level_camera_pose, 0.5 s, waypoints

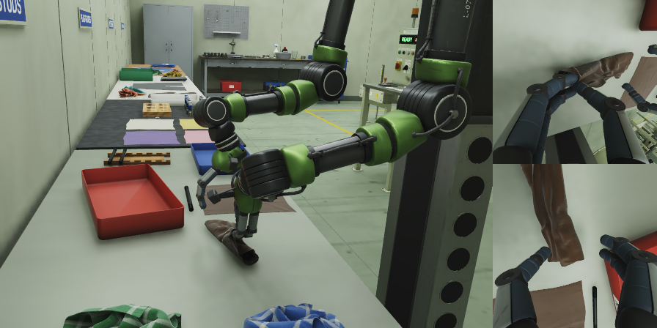R -50 414 1020, -17 96 -21, -96 -21 -20, 74, tips 0 -46 145, 12 45 147, -12 45 146. L 3 411 871, -10 92 38, -24 -39 89, 0, tips 0 6 145, 12 -5 147, -12 -4 147. Base. Camera 1316, 1 29 96, 100 -4 0
R488604505483596479404479480074t500500500i500500500m500500500 L501603468490592538476461589000t500500500i500500500m500500500 B500500500

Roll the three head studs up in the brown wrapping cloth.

R488604505484596479404479480075m500501500 L504609467490594534476465590000t500478488i500519490m500519489
